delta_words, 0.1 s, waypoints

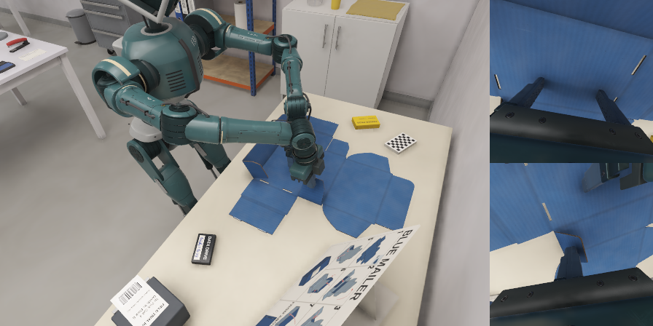R 155 702 599, 21 98 6, 56 -17 81, 0. L 141 746 748, 10 99 -6, 53 0 85, 100. Base. Camera 762, -4 71 70, 100 6 0

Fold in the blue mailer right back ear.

R right 8 down 15 away 10 tipnear 1 tipright 1 L left 2 down 15 away 2 tipaway 1 open 1 B500500500
